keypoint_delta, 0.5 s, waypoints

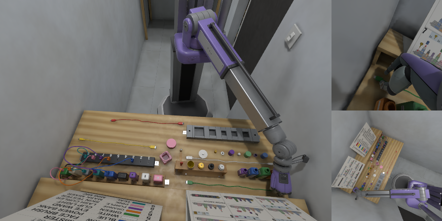R 522 847 111, 23 97 -6, -19 -2 -98, 6, tips 15 30 122, 16 65 123, 6 37 87, -8 31 78, -18 32 70. Base. Camera 891, -2 83 55, 100 2 0

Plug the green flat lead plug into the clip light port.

R501532495503499498503499498t500500500i500500500m499500500r500500500l500501500 B500500500
